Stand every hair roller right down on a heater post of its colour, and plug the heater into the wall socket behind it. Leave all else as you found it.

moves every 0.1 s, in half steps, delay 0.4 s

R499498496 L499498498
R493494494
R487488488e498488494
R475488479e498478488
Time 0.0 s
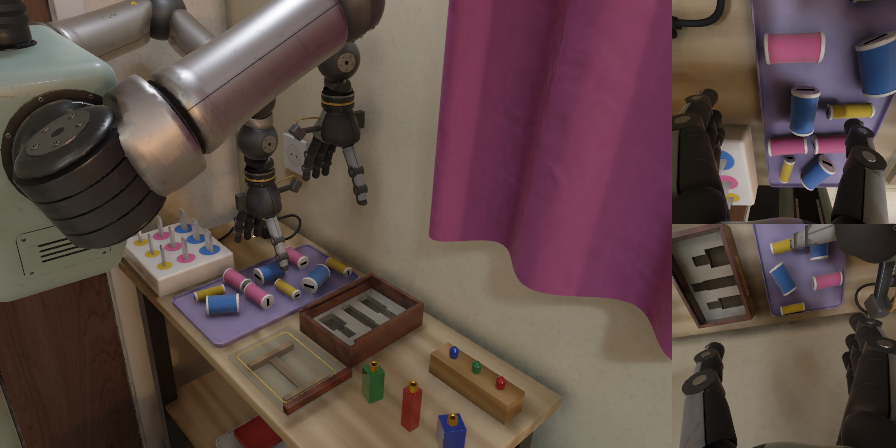C528 R501613504500600500442500581126t500425645i523574647m500574647r477574647e501522431 L464652509499600500557500418126t500576645i523426647m500426647r477426647e415543550

R463496471e503482484
R458504469e509492484
R464508473
R478506482
R488502492
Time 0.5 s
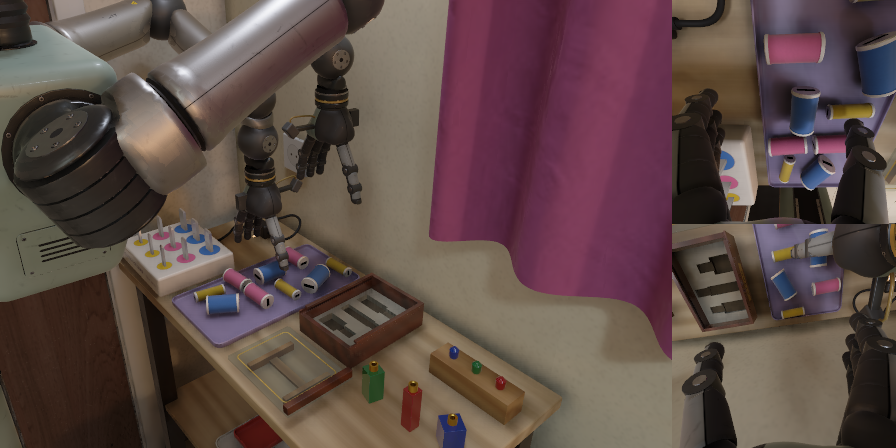C528 R494612500500600500442500581126t500425645i523574647m500574647r477574647e501518428 L464652509499600500557500418126t500576645i523426647m500426647r477426647e414543550

hold
hold
hold
hold
R500498496
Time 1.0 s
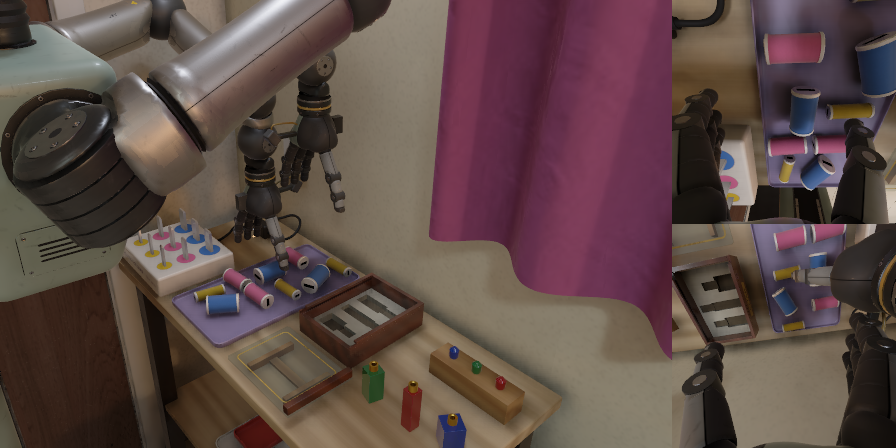C528 R490613497500600500442500581126t500425645i523574647m500574647r477574647e503518426 L464652509499600500557500418126t500576645i523426647m500426647r477426647e415543550

R500498494
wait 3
R499494498 L499496498
R499488498e499492503 L499488498e502492499
R499478496e499482503 L499478496e502482499
R499468496e499472503 L499468496e504470499
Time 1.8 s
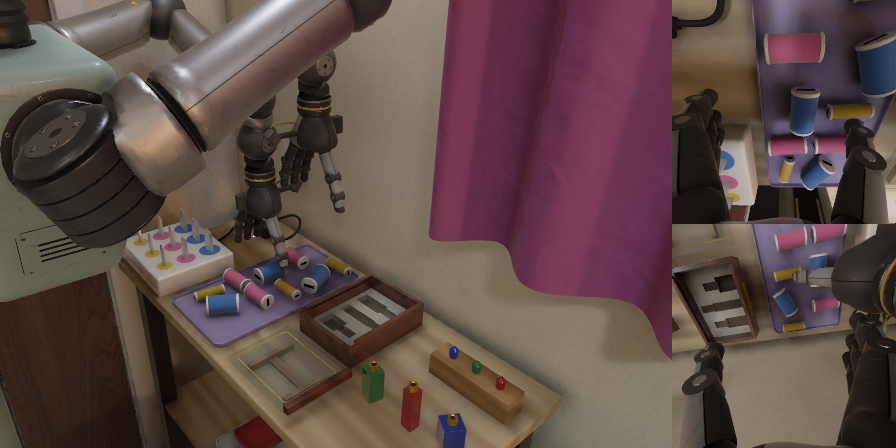C528 R490613497500600500442500581126t500425645i523574647m500574647r477574647e503518426 L464652509499600500557500418126t500576645i523426647m500426647r477426647e415543550

R499460496e499464503 L499460498e502464499
R499452498e499458503 L499452498e502458499
R499446498e498454501 L499446498e500454500
R499450498e498458501 L499450498e502456499
R499458496e501462502 L499456496e502460499
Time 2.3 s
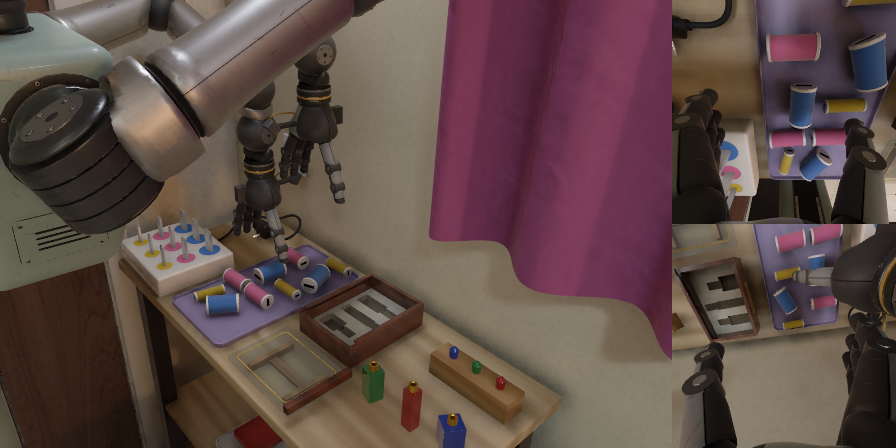C528 R490606497500600500442500581126t500425645i523574647m500574647r477574647e503511426 L464646509499600500557500418126t500576645i523426647m500426647r477426647e414537550

R499460496e501462502 L499460496e504462499
R499458496e501460502 L499458498e504460499
R499456496e499460503 L499456498e502460499
R499456496e499460503 L499454498e502460499
R499458498e499462503 L499458496e502460499
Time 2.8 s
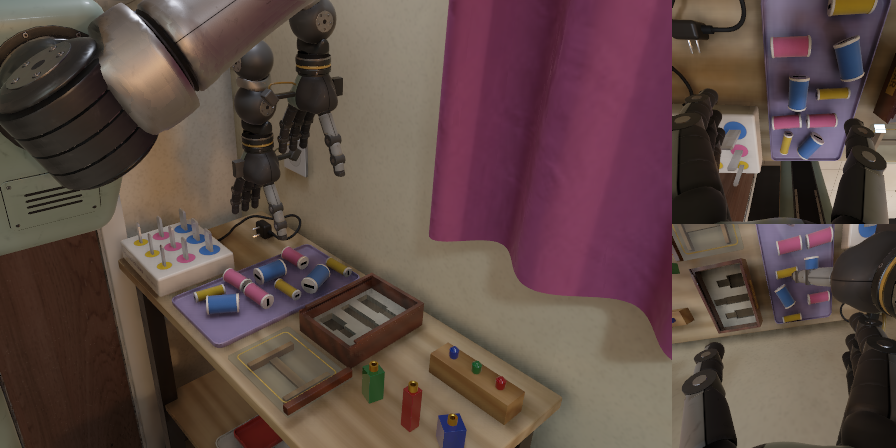C528 R490592497500600500442500581126t500425645i523574647m500574647r477574647e502499426 L464632509499600500557500418126t500576645i523426647m500426647r477426647e414525550

R499460498e501464502 L499462496e504462499
R499460496e501464502 L499460498e502462499
R500458496e501462502 L499458498e502462499
R500458496e499462503 L499458498e502462499
R499458498e499462503 L499458496e502462499
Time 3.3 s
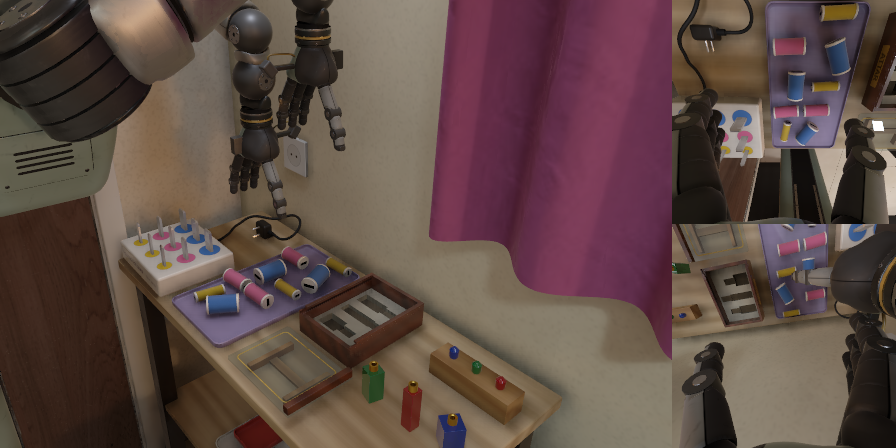C528 R490582497500600500442500581126t500425645i523574647m500574647r477574647e502488426 L464622509499600500557500418126t500576645i523426647m500426647r477426647e414513550

R497458499e499462503 L499458496e502460499
R499460496e501464502 L499458498e502462499
R499462496e501464502 L499460498e502464499
R499458496e499462503 L499458498e502462499
R499460496e499464503 L499460496e504462499
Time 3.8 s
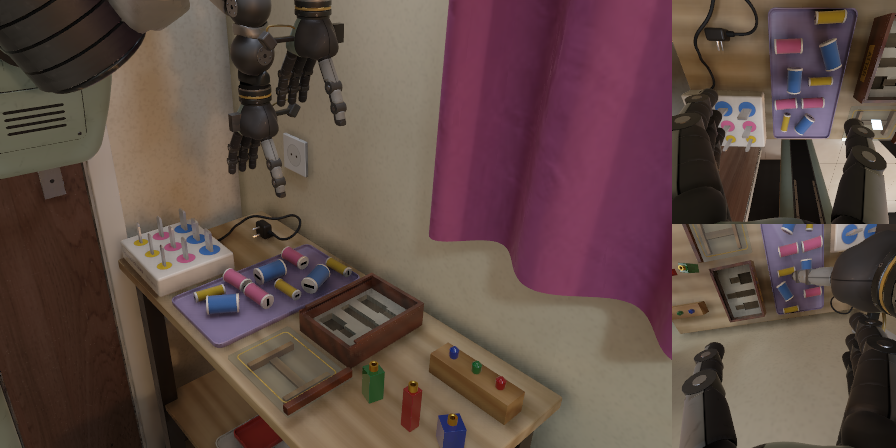C528 R490570497500600500442500581126t500425645i523574647m500574647r477574647e502477426 L464609509499600500557500418126t500576645i523426647m500426647r477426647e414502550

R499462496e501466502 L499462496e504464499
R499462496e501466504 L499464498e504464499
R499466498e501466504 L499468498e504466499
R499476498e502474506 L499474496e506474498
R499486496e501486504 L499484496
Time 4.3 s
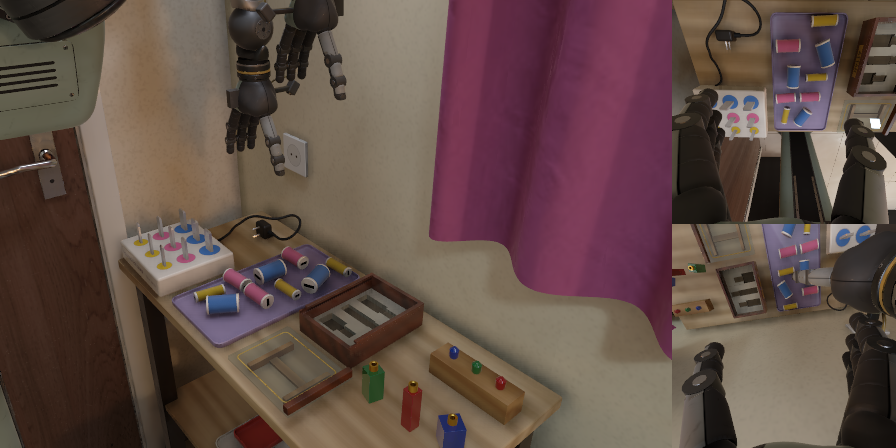C528 R490561497500600500442500581126t500425645i523574647m500574647r477574647e502466426 L464600509499600500557500418126t500576645i523426647m500426647r477426647e414491550

hold
hold
hold
hold
hold
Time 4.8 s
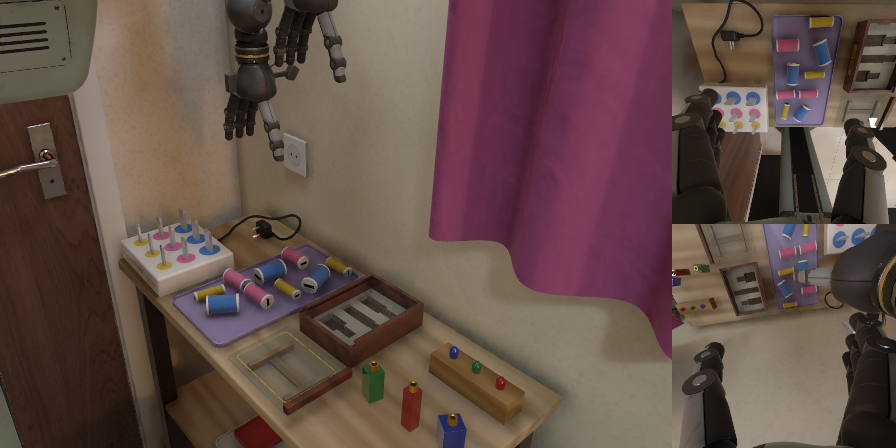C528 R490556497500600500442500581126t500425645i523574647m500574647r477574647e503460426 L463595509499600500557500418126t500576645i523426647m500426647r477426647e415486550

B499497497
B495489486
B488476471
R505496485 B481464457
B476454445
B474449438
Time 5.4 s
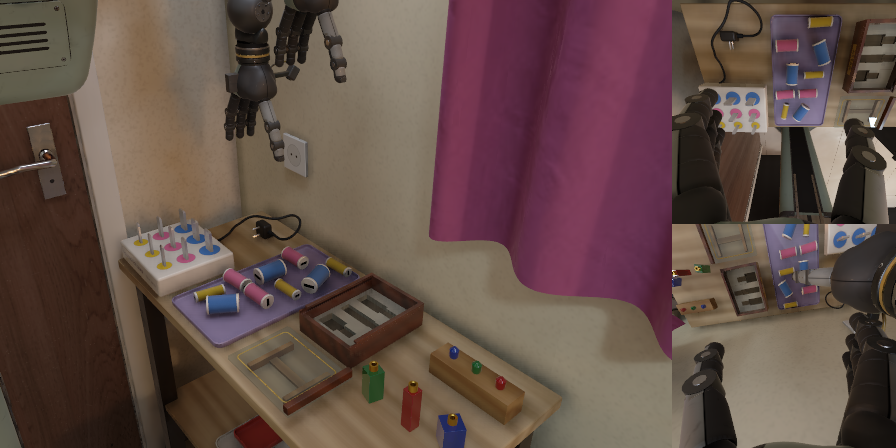C528 R492556494500600499443501582126t500425645i523574647m500574647r477574647e503460422 L465595507499600499556500417126t500576645i523426647m500426647r477426647e417486547

B473447436
B474450438
B477457447
B483467459
B489478473
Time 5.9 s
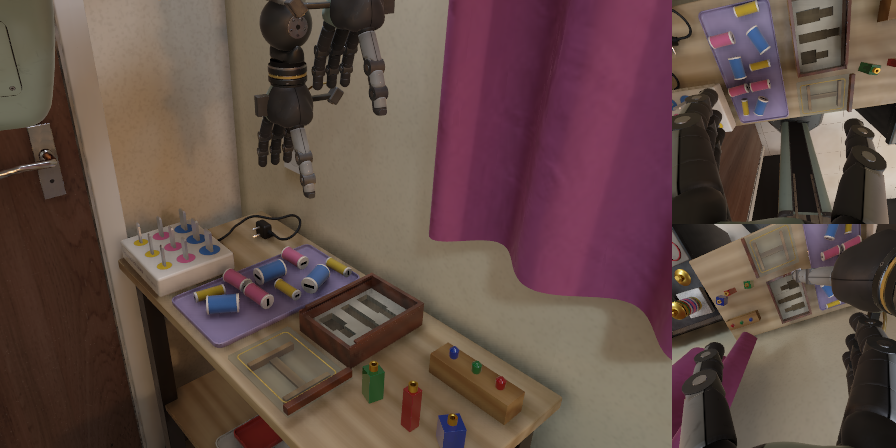C528 R509555442500600501461499592126t500425645i523574647m500574647r477574647e505460371 L485594460499600500537501407126t500576645i523426647m500426647r477426647e446485512

B495491488
hold
hold
hold
hold
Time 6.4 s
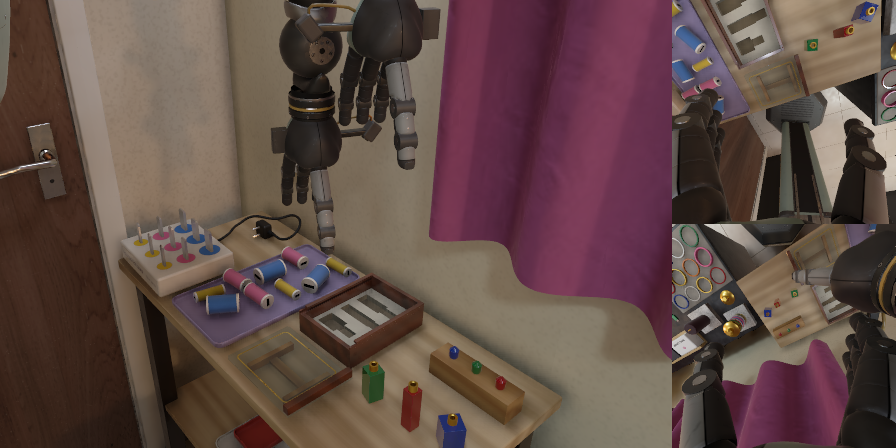C528 R513555409500600501474499597126t500425645i523574647m500574647r477574647e499460340 L492594430499600501525501403126t500576645i523426647m500426647r477426647e460486487

hold
hold
hold
hold
L500500503
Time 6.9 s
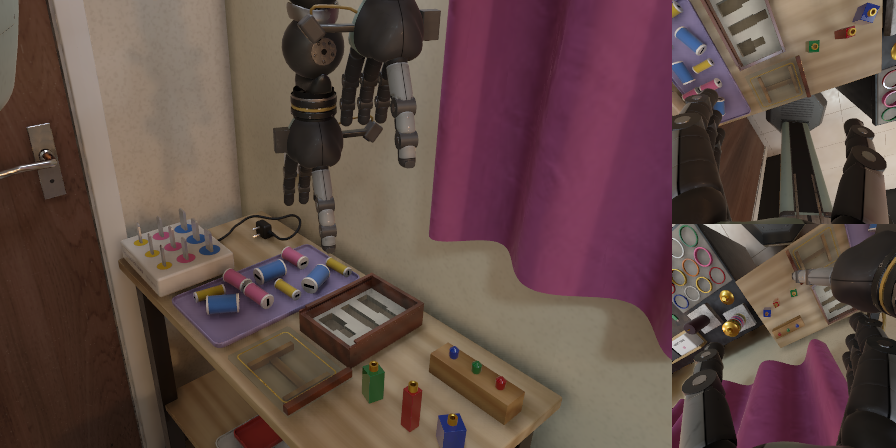C528 R513555411500600500474500597126t500425645i523574647m500574647r477574647e500460340 L492595431499600500525500403126t500576645i523426647m500426647r477426647e460486487

R499498498
R504498480 L497498497
R511498461
R520498440
R528498428
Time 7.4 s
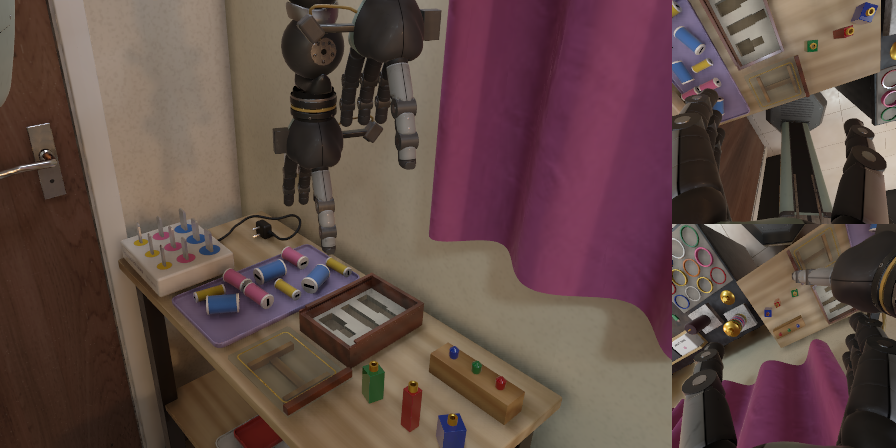C528 R513555411500600500474500596126t500425645i523574647m500574647r477574647e500460340 L492595432499600500525500403126t500576645i523426647m500426647r477426647e460486487

R531498420
R533498416e505494435
R533498419
R528498428
R521500442
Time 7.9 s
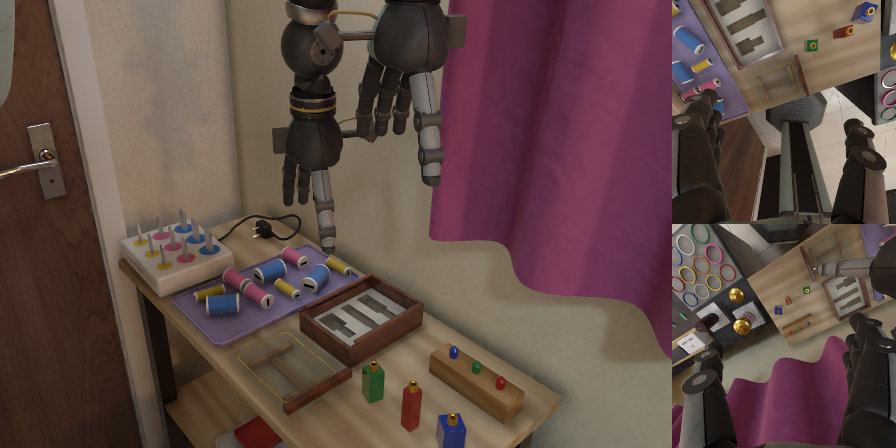C528 R520555393500600500474500597126t500425645i523574647m500574647r477574647e502460326 L492595431499600500525500403126t500576645i523426647m500426647r477426647e460486487

R517500456
R507498475
hold
hold
hold
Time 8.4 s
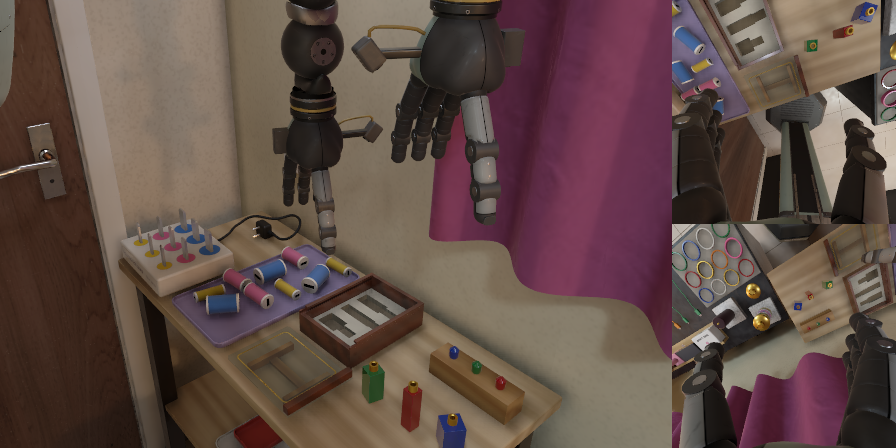C528 R527556378500600500474500597126t500425645i523574647m500574647r477574647e503459311 L492595431499600500525500403126t500576645i523426647m500426647r477426647e460486487

hold
hold
L497498497
L498502491499498498500
L498506486497494497500e503520500
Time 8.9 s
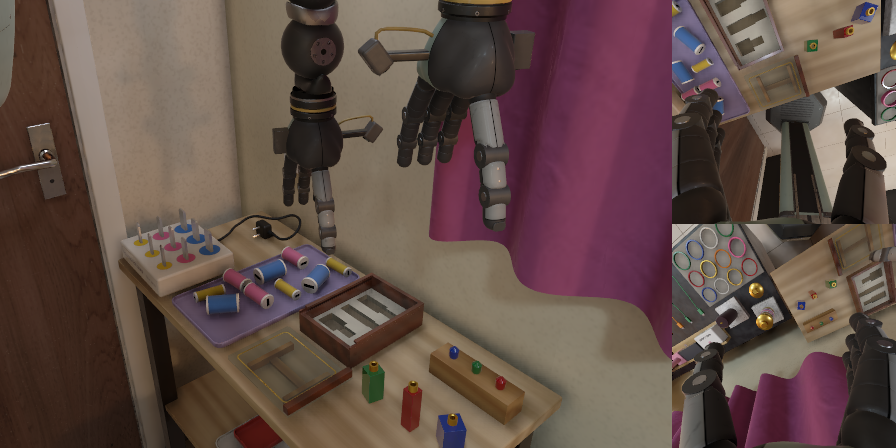C528 R527555377500600500474500597126t500425645i523574647m500574647r477574647e502459310 L492595432499600500525500403126t500576645i523426647m500426647r477426647e460486487

L497512479496492495500e503532503
L496516471495490494500e503538503
L498518464493486492500e503542503
Re503504503 L499518459492482491500e503550500
Re503502503 L498518454489478491500e500558503
L498520452488476489500e495564504
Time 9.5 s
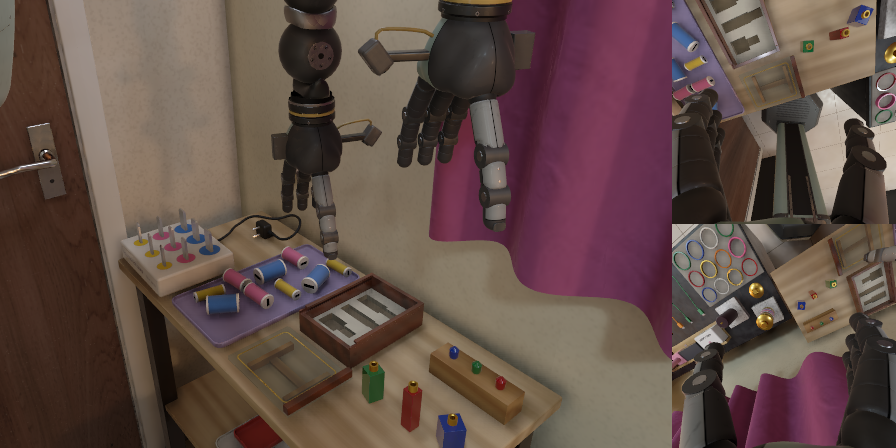C528 R527555377500600500474500597126t500425645i523574647m500574647r477574647e502459311 L492597428502600498530497404126t500576645i523426647m500426647r477426647e460491488

L499520450487472488500e491572505
L501516452485468489500e487576503
L500514455482464489500e482578500
L502512459482460489500e476580503
L503510463481454487500e470582499
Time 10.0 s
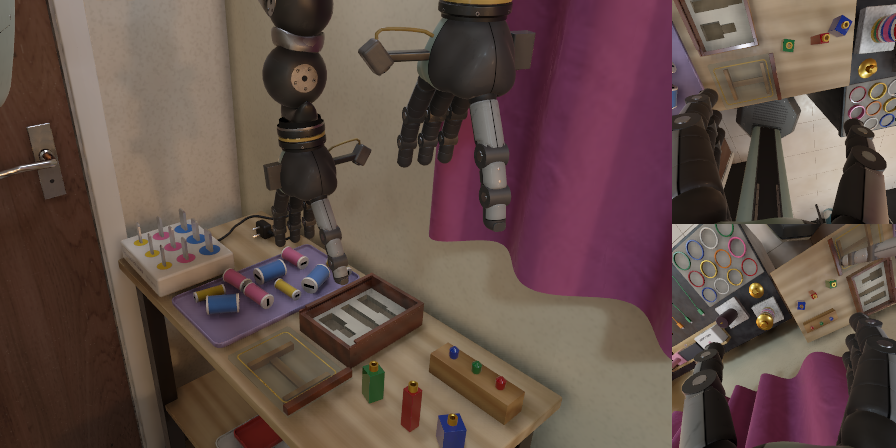C528 R527555377500600500474500597126t500425645i523574647m500574647r477574647e502459310 L492602416511599490547485413126t500576645i523426647m500426647r477426647e460507488

L505508472481452487500e463582500
L504506480481450490500e458582497
L502506490482448492500e454580495
L503506500484446490500e449576496
L502506511484446490500e445570497
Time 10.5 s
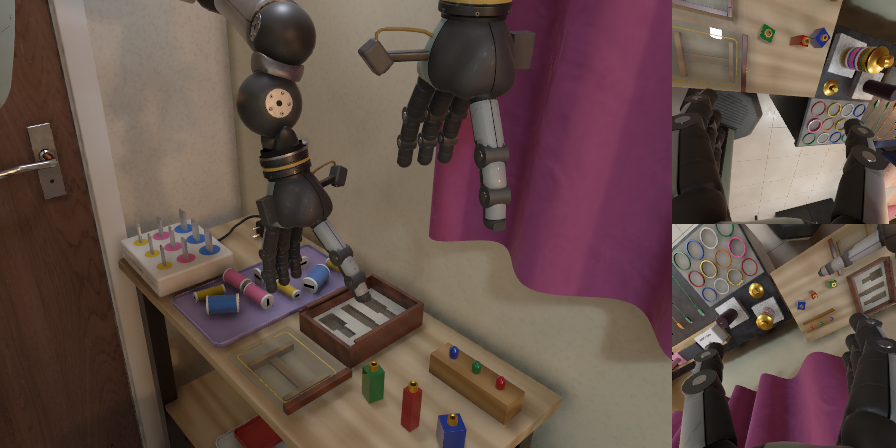C528 R527555377500600500474500597126t500425645i523574647m500574647r477574647e502459310 L494606404527594481573467440126t500576645i523426647m500426647r477426647e453529488

L501506523485446492500e442564497
L498508531485446492500e438558493
L495508536488446492500e439552494
L490508543491448492500e442546492
L487508546493452492500e445540492
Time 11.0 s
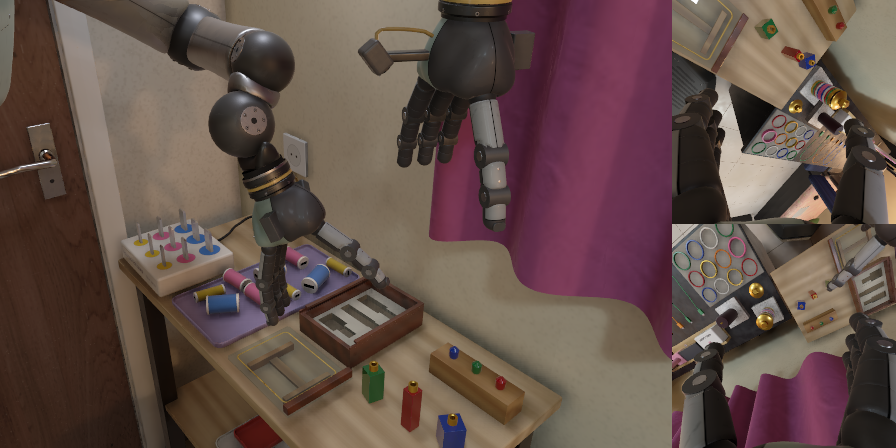C528 R527555377500600500474500597126t500425645i523574647m500574647r477574647e502459310 L496608405545588485589454494126t500576645i523426647m500426647r477426647e439549487

L484508546495456494500e445534492
L484508546496460495500e451528492
L484508543498466494500e457520493
L483506538499470496500e463520497
L485504532499474496500e471514494
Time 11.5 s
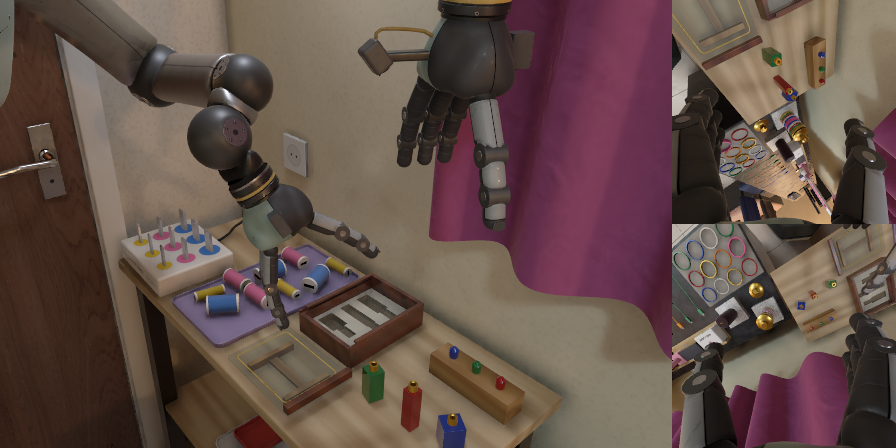C528 R527555377500600500474500597126t500425645i523574647m500574647r477574647e502459311 L494610416553585499579450535126t500576645i523426647m500426647r477426647e423561485

L487502525500480497500e478512496
L489500518500486497500e485508497
L492500509e494504500
L497500503502498499500e500502500
Le502500499
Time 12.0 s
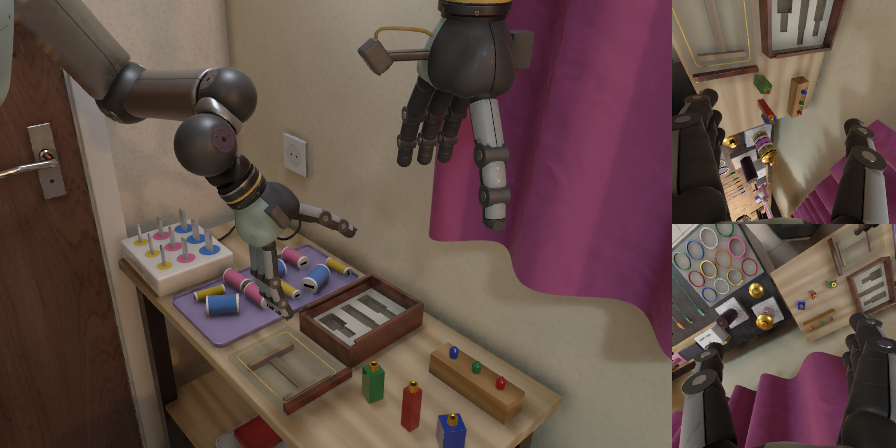C528 R527555377500600500474500597126t500425645i523574647m500574647r477574647e503459311 L490612428555583514563449559126t500576645i523426647m500426647r477426647e412565484

Le503498497
L499498498500500500500
hold
L499496496497498500500
L501494489493492498500
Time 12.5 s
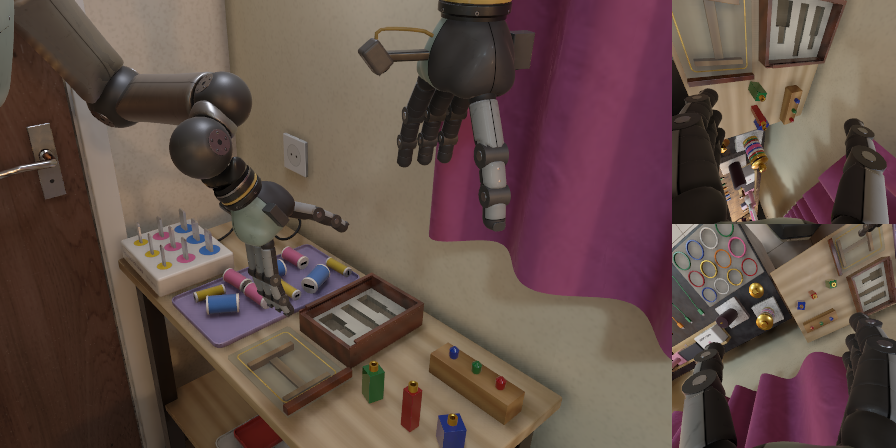C528 R527555377500600500474500597126t500425645i523574647m500574647r477574647e502460311 L490613430555582516560448561126t500576645i523426647m500426647r477426647e411566484

L504492478483484496500
L509486471474474494500
L515480468465464493500e474526470
L516480470458454491500e462530462
L517476480452446491500e457532453
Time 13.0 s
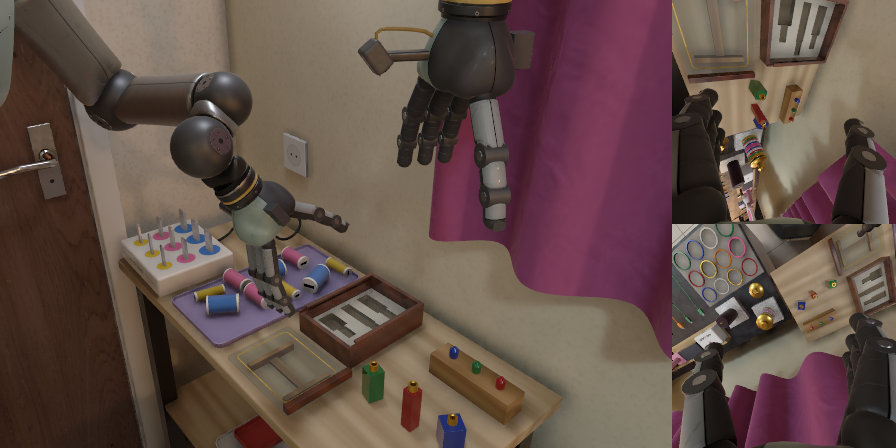C528 R527555377500600500474500597126t500425645i523574647m500574647r477574647e502460311 L490612427555582514555452568126t500576645i523426647m500426647r477426647e410568481

L516478497448438492500e447534442
L512482516447428493500e441530438
L501492541448422495500e434522436
L488502566451416498500e427516434
L471514586455414500500e424508434
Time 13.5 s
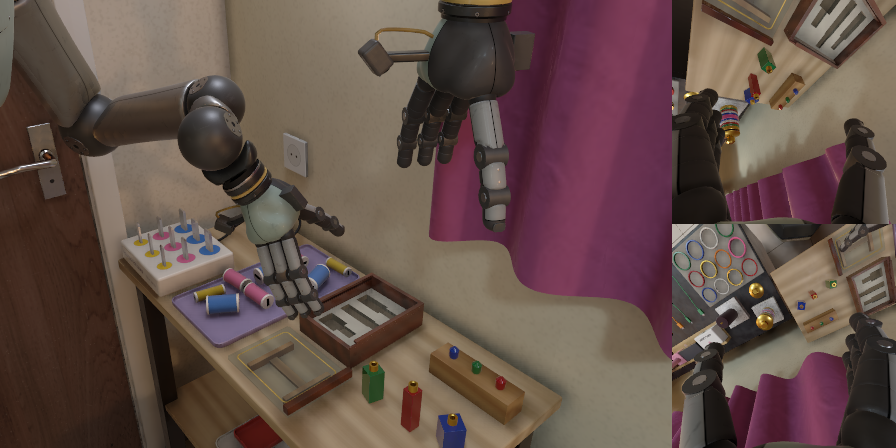C528 R527555377500600500474500597126t500425645i523574647m500574647r477574647e502460311 L495607422555583506513484598126t500576645i523426647m500426647r477426647e398578467

R497500500 L450528601460412503500e422502438
L433536609467414505500e425494444
L414540609473418505500e430488450
L403540602481424506500e436484460
L401536591487434509500e443482468
